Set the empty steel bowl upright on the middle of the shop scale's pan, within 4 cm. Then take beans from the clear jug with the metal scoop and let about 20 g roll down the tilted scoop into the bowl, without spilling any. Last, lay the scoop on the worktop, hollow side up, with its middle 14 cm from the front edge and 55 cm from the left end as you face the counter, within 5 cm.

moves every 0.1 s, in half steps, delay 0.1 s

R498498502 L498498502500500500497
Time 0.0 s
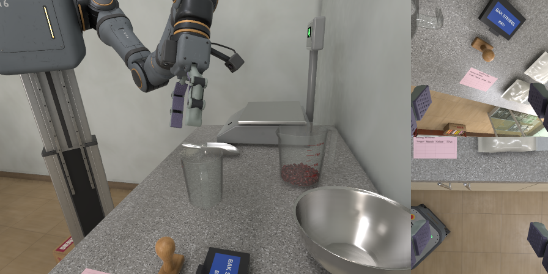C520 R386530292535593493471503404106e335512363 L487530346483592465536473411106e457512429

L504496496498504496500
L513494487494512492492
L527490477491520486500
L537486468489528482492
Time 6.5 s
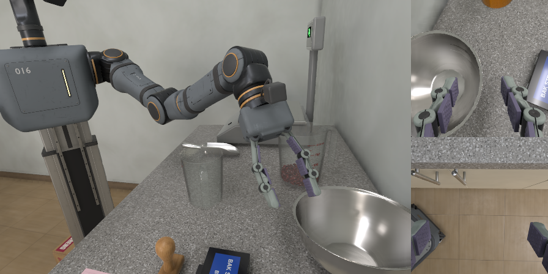C520 R386572292535593493471504404106e335555363 L528554328520578441402514486051e467535421

hold
hold
hold
L500526498
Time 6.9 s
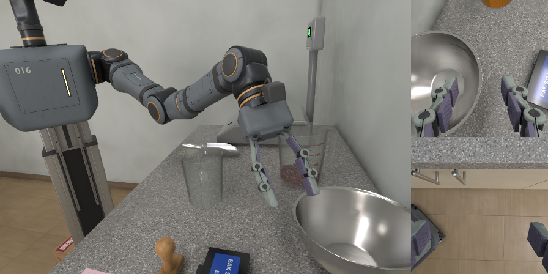C520 R386572293535593493471504404106e335555363 L528554328520578441402514486051e467535422

L502550496498500498496
L504564490
L505556484500500500494
L505548480500500500500
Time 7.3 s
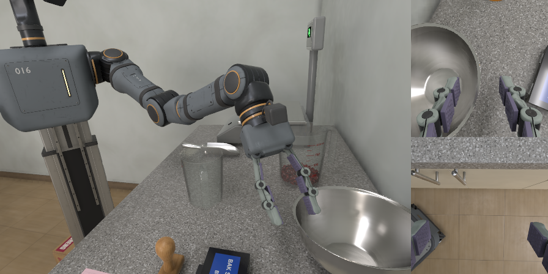C520 R386572293535593493471503404106e335555363 L529564326520578441402514486045e466536421

L505540480
L503526486
hold
hold
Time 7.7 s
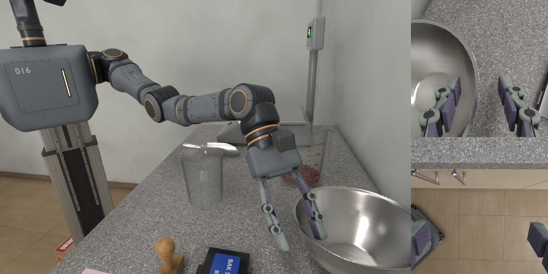C520 R386572292535593493471504404106e335555363 L530570323520578441402514486045e466533419

L496496504500500500460
L496498504500500500460
L496498504500500500460
L496498504500500500460
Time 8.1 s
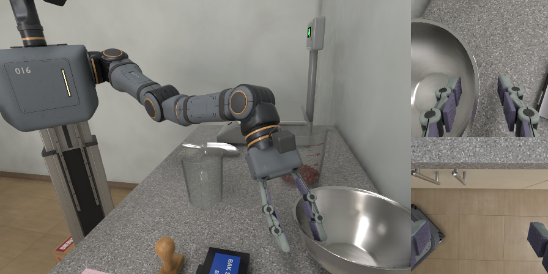C520 R386572293535593493471504404106e335555363 L530570323520578441402514486035e466533419

L498496504500500500465
hold
hold
hold
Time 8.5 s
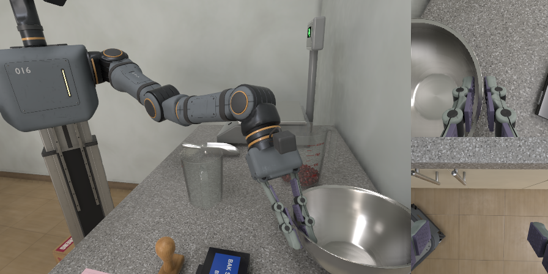C520 R386572293535593493471504404106e335555363 L530570323519578441402514486011e466532419

hold
L496496502
hold
hold
hold
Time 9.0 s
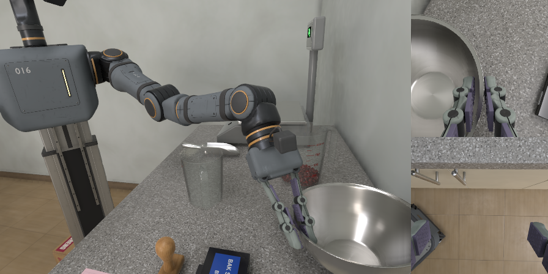C520 R386572293535593493471504404106e335555363 L530570323519578441402514486010e466532419

L496496504
R498492502 L496492504
R498484502e504482498 L496482504e498484498
R498472502e502468498 L496470504e500468498
R498460502e502456500 L496456504e500454498
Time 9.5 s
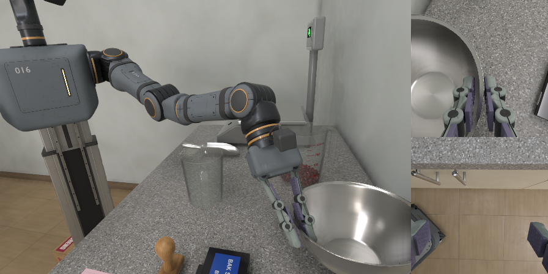C520 R386570292535593493471504404106e335553363 L530567322519578441402514486010e466531419

R498450502e504450498 L496448504e500448496
R498440502e506446494 L496438504e500446496
R498442502e504448496 L498440504e500446496
R498450502e504450498 L498448504500500498500e500448496
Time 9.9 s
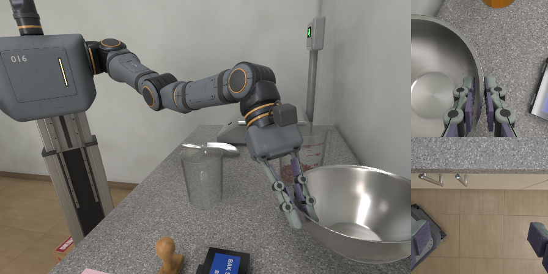C520 R386560292535593493471503404106e336544363 L530557323520578441402514486010e466522419

R498454502e502450500 L498454504e500448496
R498452502e502450498 L496452504e498446496
R498450502e504448498 L496448504e500444496
R498448502e504448498 L496446504e500444496
